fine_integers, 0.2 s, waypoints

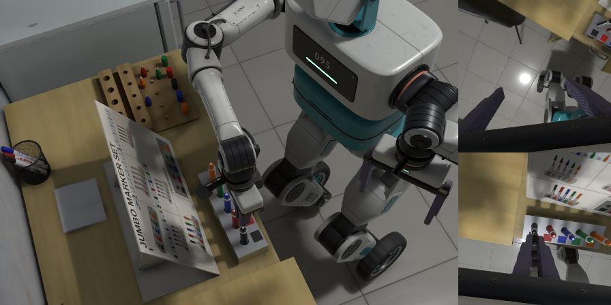R 466 103 167, 0 0 -100, -25 -97 0, 11. L 249 330 306, 0 0 -100, 33 -94 0, 128. Base. Camera 820 625 1398, -30 -46 -84, -79 61 -6
46599,10345,16693,-31173,3897,5,1070,24863,33023,30577,30935,5274,35,12800,0,0,0

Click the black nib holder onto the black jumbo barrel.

46563,10438,15493,-31171,3894,0,0,24872,33024,30572,30936,5274,33,12800,-2,6,1
